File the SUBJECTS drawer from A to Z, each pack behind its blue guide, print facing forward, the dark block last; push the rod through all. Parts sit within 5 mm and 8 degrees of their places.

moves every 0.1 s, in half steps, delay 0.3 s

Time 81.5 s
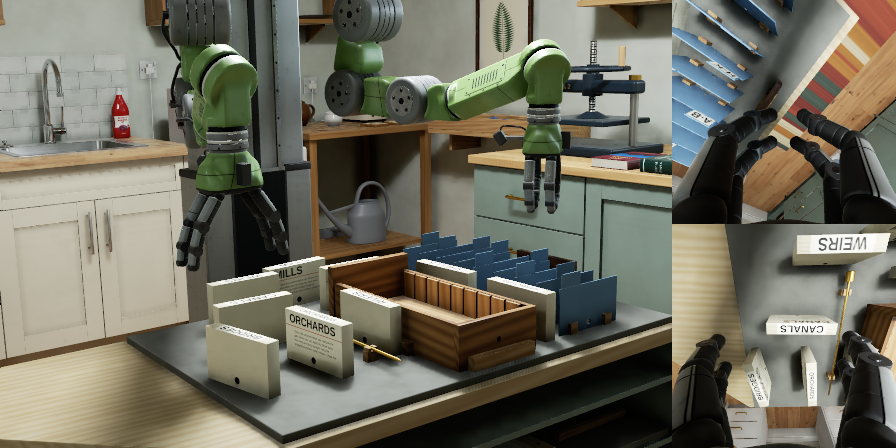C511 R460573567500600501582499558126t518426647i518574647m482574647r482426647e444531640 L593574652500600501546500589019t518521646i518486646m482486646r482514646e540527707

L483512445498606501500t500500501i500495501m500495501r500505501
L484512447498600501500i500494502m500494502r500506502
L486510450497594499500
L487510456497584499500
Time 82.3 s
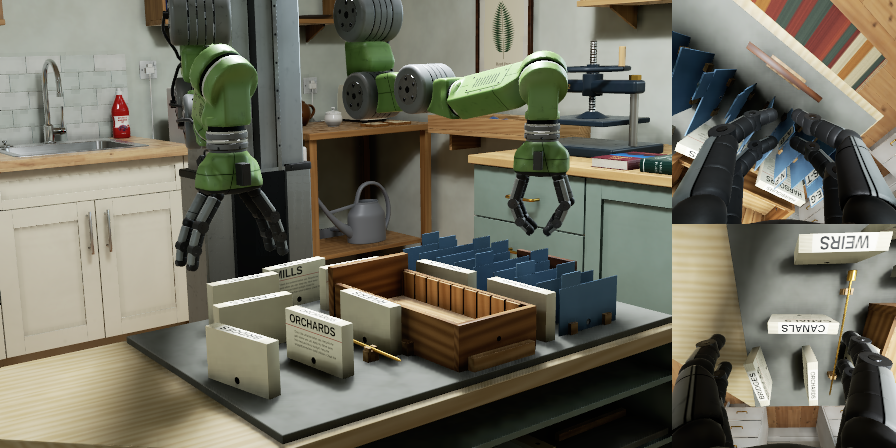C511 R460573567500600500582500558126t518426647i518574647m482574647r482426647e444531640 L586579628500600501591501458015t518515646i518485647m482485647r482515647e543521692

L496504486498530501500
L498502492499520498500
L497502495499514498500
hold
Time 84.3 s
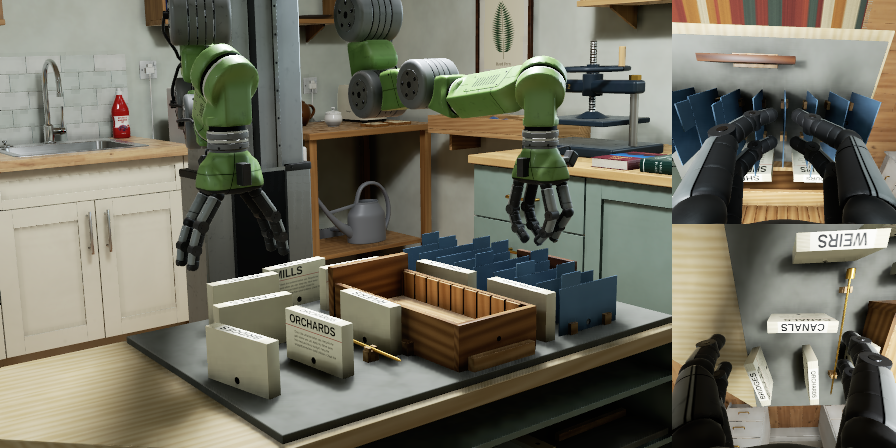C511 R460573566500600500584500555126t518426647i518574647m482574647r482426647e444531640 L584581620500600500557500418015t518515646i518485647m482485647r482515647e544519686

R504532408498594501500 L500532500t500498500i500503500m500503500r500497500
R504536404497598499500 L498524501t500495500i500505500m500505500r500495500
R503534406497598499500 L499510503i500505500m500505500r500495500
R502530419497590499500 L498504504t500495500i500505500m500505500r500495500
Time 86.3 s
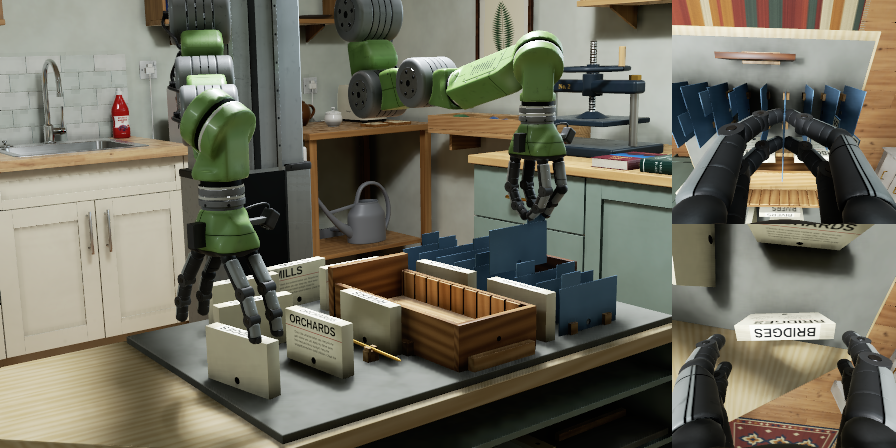C511 R462587529500600500573500431126t518426647i518574647m482574647r482426647e448526605 L580567620499600500557500418000t518507646i518494646m482493646r482507646e542516687

Re502494496 L378494493497500507500e454520509
L375502492497500507500
L376504494497500507500
L384504494497500507500
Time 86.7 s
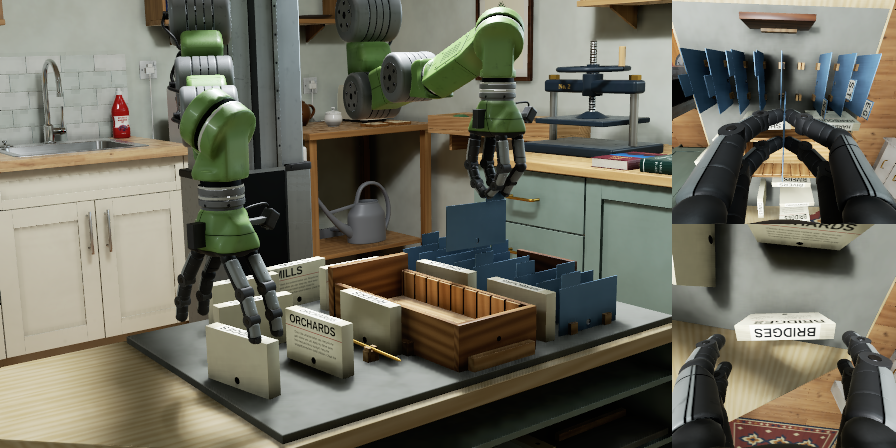C511 R461587529500600500573500431126t518426647i518574647m482574647r482426647e448526605 L558561618496600497557500418000t518507646i518494646m482493646r482507646e533517690

L395506497497500507500
L416520500
L441532503498502504500
L466534507
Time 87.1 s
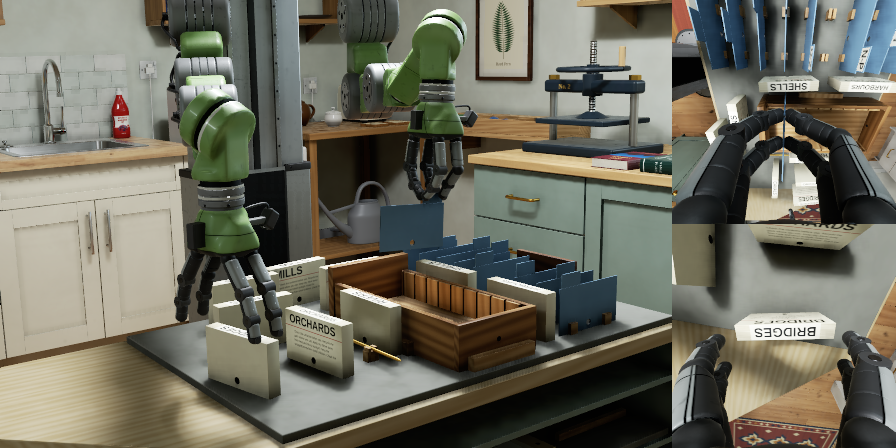C511 R461587529500600500573500431126t518426647i518574647m482574647r482426647e448526605 L535561616493600495557500418000t518507646i518494646m482493646r482507646e526521692

L486532508499500503500
L496522505
hold
hold
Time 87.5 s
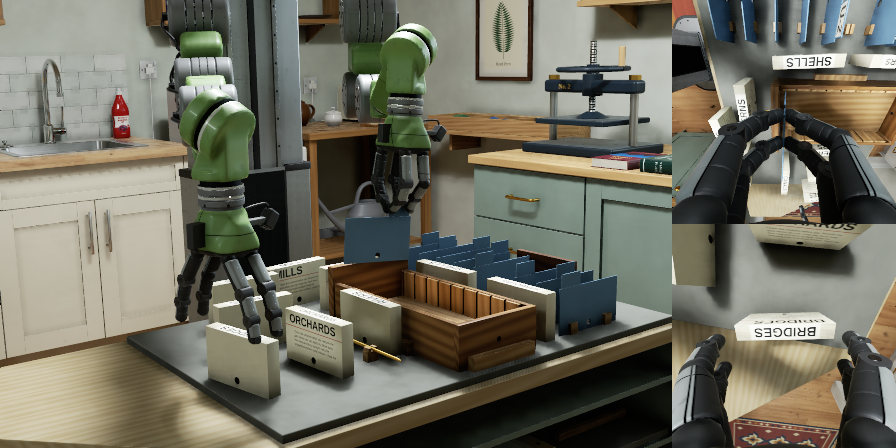C511 R461587529500600500573500431126t518426647i518574647m482574647r482426647e448526605 L524567616492599494556500417000t518507646i518494646m482493646r482507646e521526694

hold
L499502506498500501500
L500502507498498501500
L498502508498498504500
L498504508498498504500
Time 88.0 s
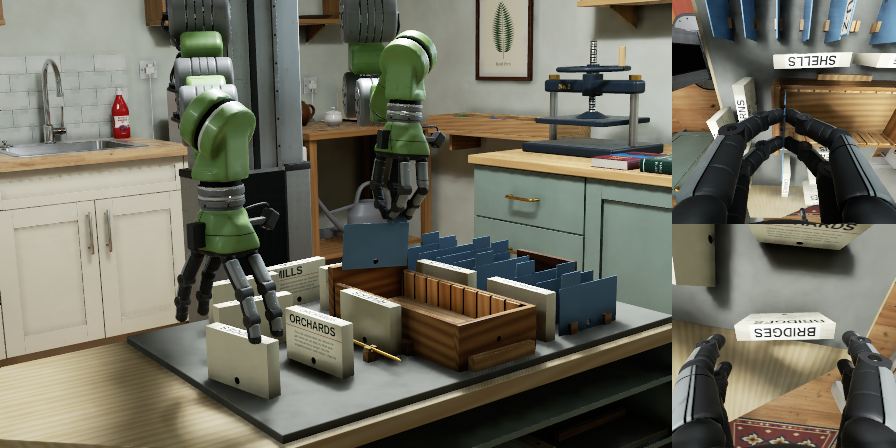C511 R461587529500600500573500431126t518426647i518574647m482574647r482426647e448526605 L523569617491599494557500418000t518507646i518494646m482493646r482507646e521528694

L500512507
L500516504
L499518503
L499516503
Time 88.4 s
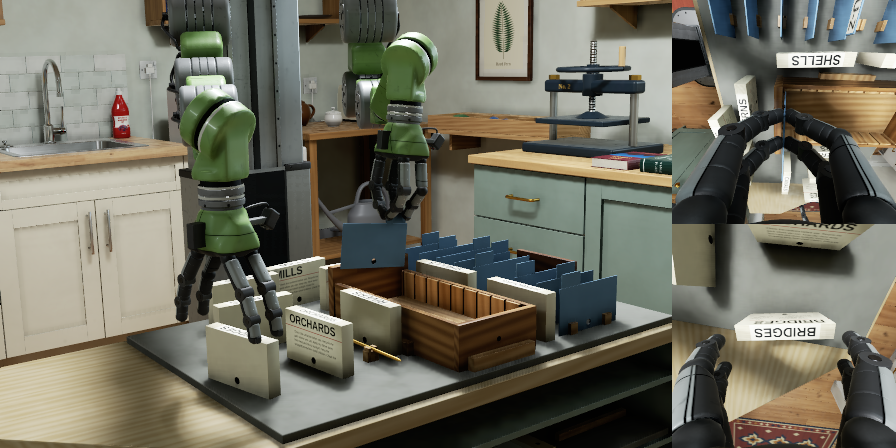C511 R462587529500600500573500431126t518426647i518574647m482574647r482426647e448526605 L523570618489599493558500418000t518507646i518494646m482493646r482507646e521530696

L502512503
L500508504502500496500
L496506500506500491500
L490506495507500489500
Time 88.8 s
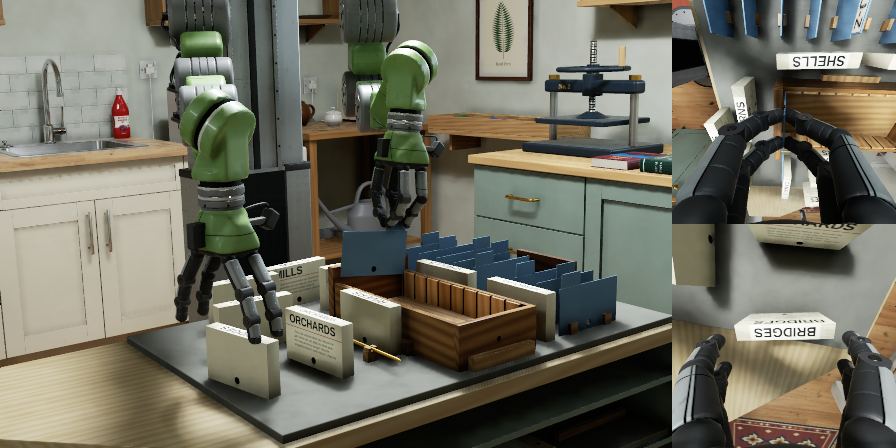C511 R461587529500600500573500431126t518426647i518574647m482574647r482426647e448526605 L523573618489599493558500418000t518507646i518494646m482493646r482507646e521531697

L490506495505500490500
L494502499503500493500
L498502501502500496500
L499500503
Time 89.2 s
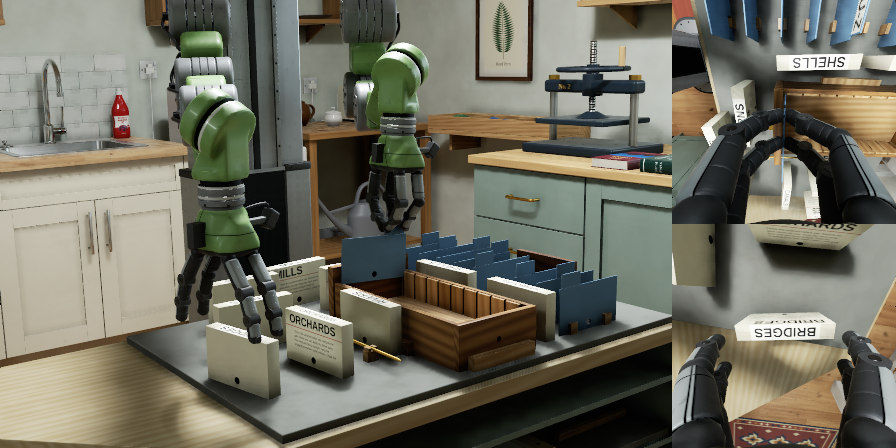C511 R462587529500600500573500431126t518426647i518574647m482574647r482426647e448526605 L522574617495600497558500418000t518507646i518494646m482493646r482506646e520530695

hold
hold
hold
R500500504 L499506503
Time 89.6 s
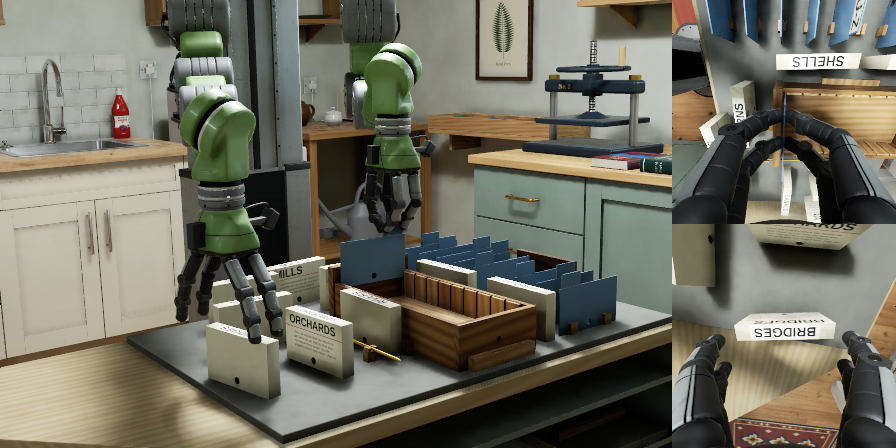C511 R462587529500600500573500431126t518426647i518574647m482574647r482426647e448526605 L521574617498600498558500418000t518507646i518494646m482493646r482506646e519529693

R502502503 L499512503
R503512505499502498500 L501522502
R503520505 L501528502
R502528503 L499532503
R501526502t500503500i500497500m500497500r500503500 L499530503t500494498i500508496m500509496r500491496
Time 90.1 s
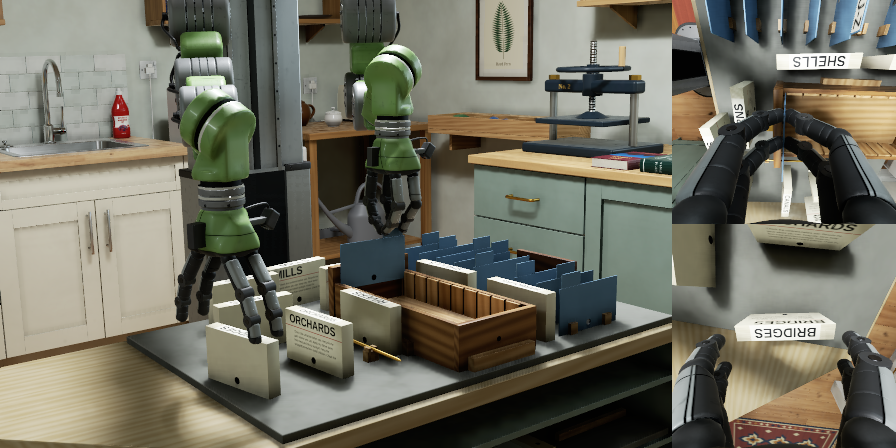C511 R462588529500600500572500431126t518426647i518574647m482574647r482426647e448527605 L521576617498600499558500418000t518507646i518494646m482493646r482506646e519531693

R500520504t500508500i500492500m500492500r500508500 L499520503t500498499i500503499m500503499r500497499
Rt500512500i500488500m500488500r500512500 L501510502t500501500i500499500m500499500r500501500
R499502503t500510500i500501500m500489500r500511500 Lt500501500i500499500m500499500r500501500
Rt500500501i500496502m500500501r500500501 Lt500502500i500498500m500498500r500502500
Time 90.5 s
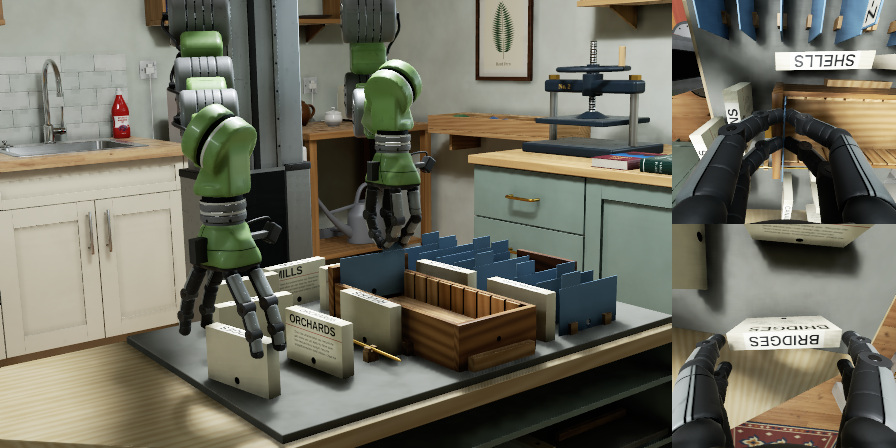C511 R462593529500600500572500431126t518427647i518573647m482573647r482427647e448528605 L521581616498600499558500418000t518507646i518494646m482493646r482507646e519533694

Rt500502502i500487504m500498502r500502502 Lt500502500i500498500m500498500r500502500
Rt500505503i500478505m500492503r500508503 Lt500505500i500495500m500495500r500505500
R500498504t500509503i500482504m500489503r500511503 L499496503i500495500r500505500
R500494504t500513503i500483503m500489501r500511501 L500490504m500496500
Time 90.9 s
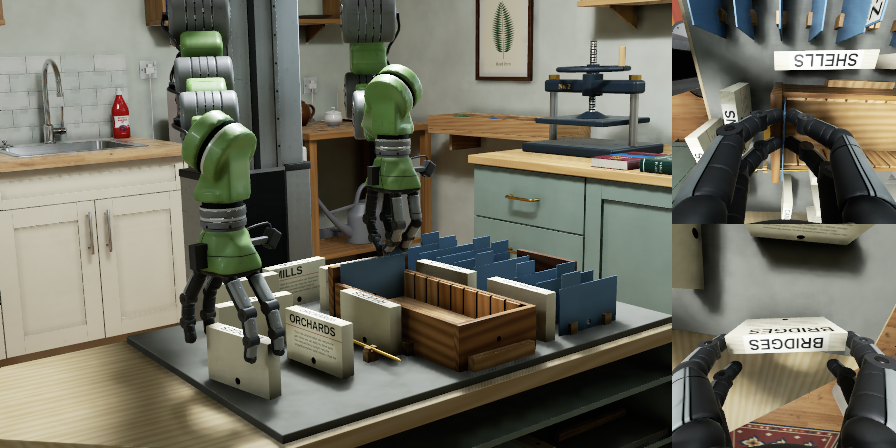C511 R462594529500600500572499431123t518434646i518573646m482561647r482439647e448528605 L521583616498600498558500418001t518509646i518492646m482491647r482509647e519534694

R500476504500498500500t500514502 L506478510
R504456507t500513502 L514466519t500502500i500498500m500498500r500502500
R513438520500492500500i500482503 L526470538499500503500
R524428535500484500500 L541486559498500504500
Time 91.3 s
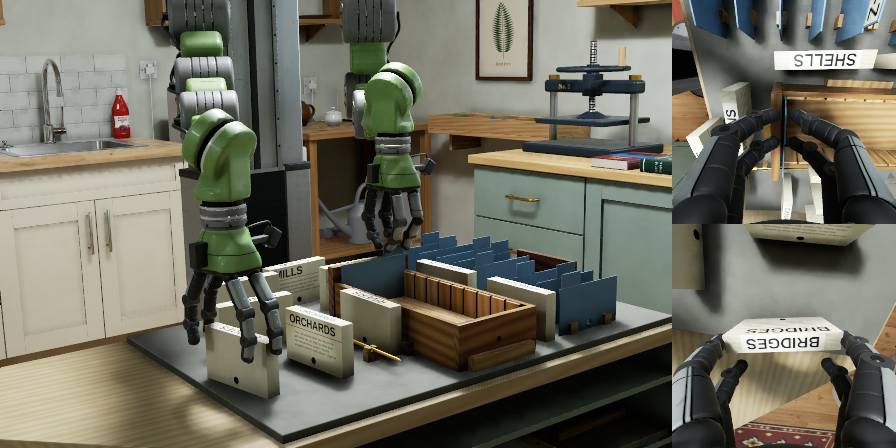C511 R462593529500600500572500431121t518431647i518568647m482552650r482448650e448528606 L521581617498600498558500418011t518514646i518487646m482486647r482514647e519533694

R542428556500472500500 L556502576496500505500i500499500
R560438578500460500500 L564514585498500504500e510526566
R577458598501448502500e515500528 L566520588498500504500e507530564
R588478612503440501500 L564520588499500506500
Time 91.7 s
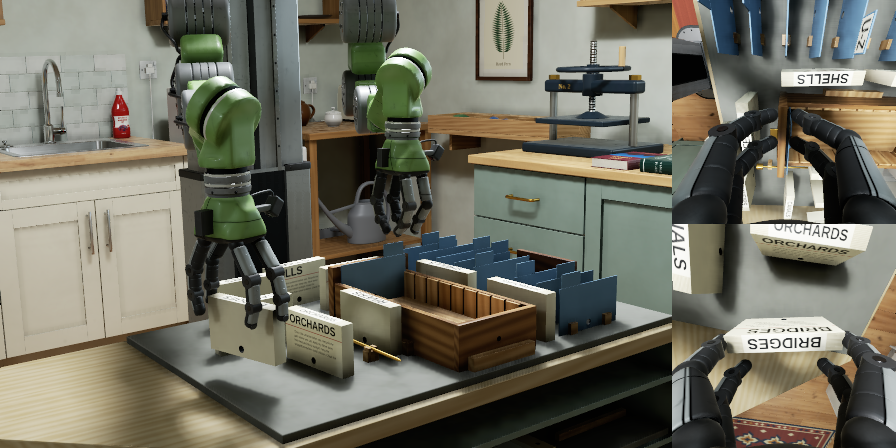C511 R465582532501600499576499435121t518432647i518569647m482549650r482451650e449528609 L527576623496600497558500418014t518515646i518485646m482485647r482515647e520532700

R594492623500434500500 L558520579499500506500e499520552
R596496624501432502500 L552518569
R596498624503432501500 L536514551500500500500
R596498624503434501500 L521510530500500500500
